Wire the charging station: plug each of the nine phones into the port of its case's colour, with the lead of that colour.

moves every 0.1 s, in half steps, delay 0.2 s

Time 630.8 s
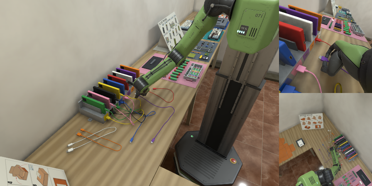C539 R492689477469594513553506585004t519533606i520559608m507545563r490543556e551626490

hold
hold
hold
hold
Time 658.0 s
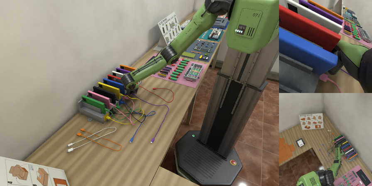C539 R477693486479598505548506587000t517543604i519551606m507545563r490543556e539620485

R494498499500500507500t503513492i504485490
R496498500500500507500t502509494i503489493m500501498r500501498
Rt502504497i502494496m500501497
Rt501499500i501499499r500501498
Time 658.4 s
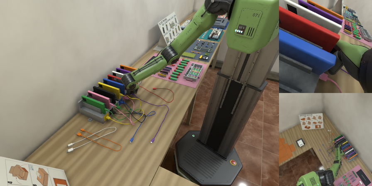C539 R477693486476597505548508587000t517543604i519551607m507546562r490543555e540620487

R497500499t500497501i499501500m500499500r499500500
Rt500497501m500498504r500499503
Rm500498505r500498504
Rt500498500i500502500m500499505r500498504
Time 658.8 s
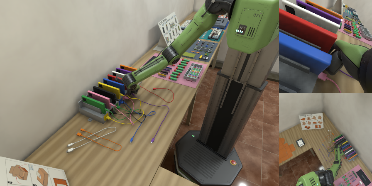C539 R477693486475597504549509587000t517540604i520551607m507545561r490543555e541620487

Rm500500504r500499503
Rt500503498i501498498m500500503r500500503
Rt501508496i501493496m500500501r500500501
Rt502511494i502490494m500500498r500501498
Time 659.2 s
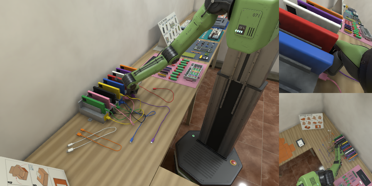C539 R477693486475597504548508587000t517539604i520552606m507544567r490542559e541620487

Rt501510495m500500497
R500498500t501509496i501491495
R512494493t501503498i501498498m500500502r500499502
R525488484501502502500t500493502i499509501m500499505r500498506
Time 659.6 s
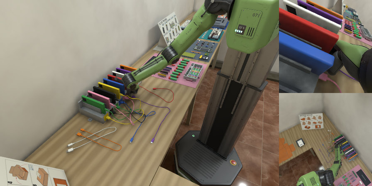C539 R477693486475597505548508587000t517541604i520551606m507544565r490542558e541621487

R541482475500506504500t500486502i498516502m499500506r500498507
R547480473501508506500t500488502i498515502m499500506r500499506
R548484475t500492501m500500505
R541490479500504500500
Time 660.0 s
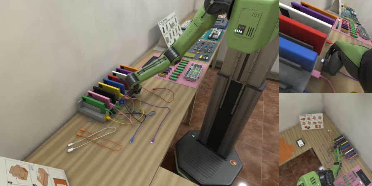C539 R484690482473596506551509586009t517530606i518565608m506544571r490540565e547624490

R525498487i499500500
hold
hold
hold
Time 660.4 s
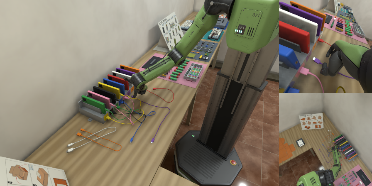C539 R490689479473596507552509585013t517527606i517567608m507543574r490540566e550626491

hold
R495508503502504496500
R492516505502506492500
R487520506503508489500
R488520507504508488500
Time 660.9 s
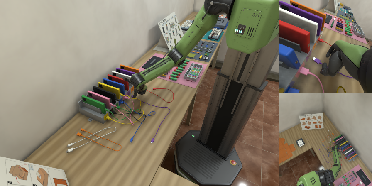C539 R489690480475596508554508584013t517527606i517567608m507543574r490540566e548625488

R488518507503506489500
R490518506501504490500
R490514506
R490512506499500498500
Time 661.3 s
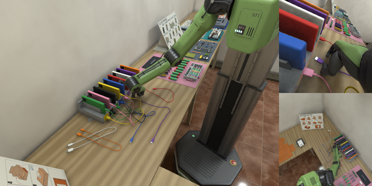C539 R487694481484598510559501581013t517527606i517567608m507543574r490540566e542622482

R492510505499500498500
R494510501
R497510499499500498500
R499510498499500498500
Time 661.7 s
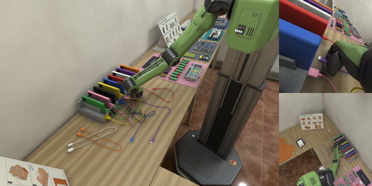C539 R485697482486598510559501581013t517527606i517567608m507543574r490540566e539620480

R499508498
hold
hold
Rt500504501i500496501
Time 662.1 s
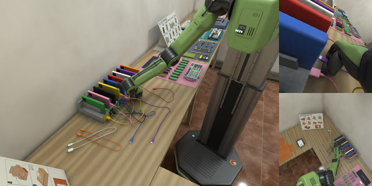C539 R485697482487599509559501581013t517527606i517567607m507543574r490540566e538619479

hold
R500508500i500496501
Rt500503500i500495500
hold
Ri500496500
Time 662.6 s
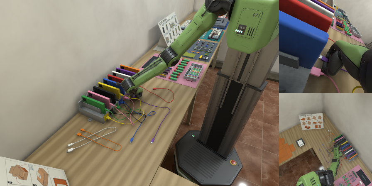C539 R485697482486599509559501581008t517530606i518564607m507543574r490540566e538619478

Rt500503501
Rt501502499i501497499
R504506502t501511495i502489494m500500497r500500497
R504502502t503519490i504482489
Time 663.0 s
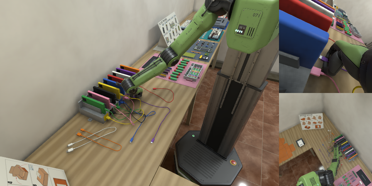C539 R484697482486599509559501581005t517532606i518560607m507543574r490540566e538619478

R503498501m500500497r500500497
R503492501501498502500t502519490i504482490m500500497r500500497
R503486501t501517491i503484491m500500497
R504482500500494504500t500512494i502488494m500500497r500500497
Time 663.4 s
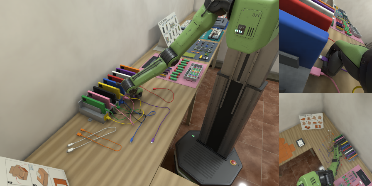C539 R485697482486599509559501581004t518533606i518560607m507543571r490540563e539620479

R504480495498488504500t500508496i501492496m500500497r500501497
R507480496498482504500t500504497i501495497m500500497
R504482495496482505500t500504498m500500497r500501497
R505486497497484502500t500503498m500500497
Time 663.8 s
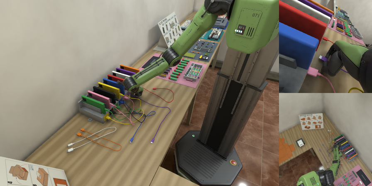C539 R485694481483598508554503584004t518533606i518560608m507544567r490541559e543622485

R502492496i500496498m500501498r500501498
R501496497t500502499
Rr500501500
hold
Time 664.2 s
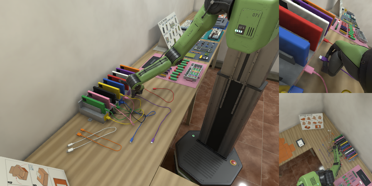C539 R486691481481598504546505589004t518533606i518560608m507544563r490542556e546624488

hold
Rt500505498i501493497m500500501r500500501
Rt501507497i502491496
Rm500501500r500500499
Rt501508496i502490495
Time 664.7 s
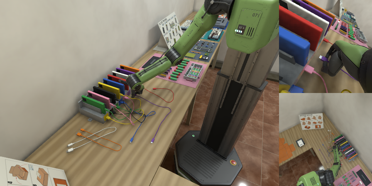C539 R486691481481598504546505589004t517533606i518560608m507545564r490543557e546624488

Rm500500499
hold
hold
R493500504
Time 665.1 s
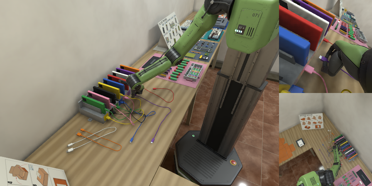C539 R486691481481598504546505589004t518533606i519559608m507545563r490543556e546624488

R486502508
R485502509
R485500507
R488500507
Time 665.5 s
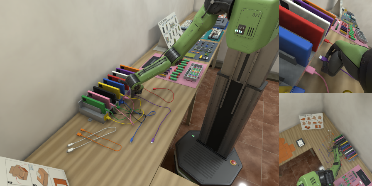C539 R484691482481598504546505589004t518533606i519559608m507545563r490543556e544623487

R490500506
R493500504
R492498503
R495498503
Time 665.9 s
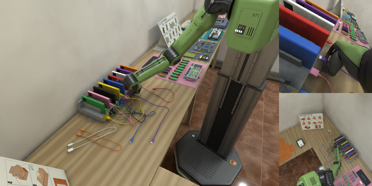C539 R482691483482598505546505589004t518533606i519559608m507545563r490543556e543622487

R495500503
R497500502500502500500t501509495
R497500502t501511495i502488493
Rt501513494i502486492
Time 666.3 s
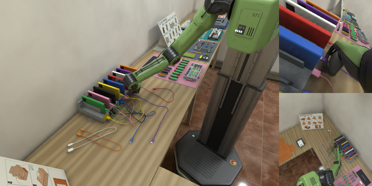C539 R481691484482598505546505589004t517533606i518559608m507545563r490543556e542621486

Rt502515492i503485490
Rt502517491i503483489
Rt503518490i503482488
R496500500
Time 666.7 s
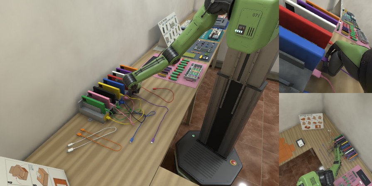C539 R481691484482598505547504588004t517533606i520559608m507545563r490543556e542621486

hold
hold
hold
hold
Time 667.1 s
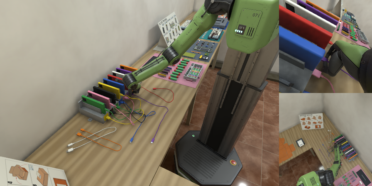C539 R481691484482598505547504588004t517533607i518559608m507545563r490543556e542621486

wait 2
Rt503521487i505480486
R496500500t503523485i505478484
R492500503
R490500504500502500500t504524485
Ri505477483
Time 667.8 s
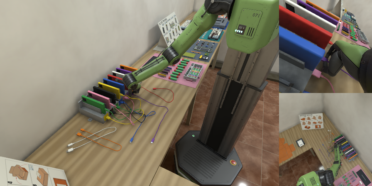C539 R481691484482598505547504588004t517533607i518559608m507545563r490543556e542621486

hold
hold
hold
hold
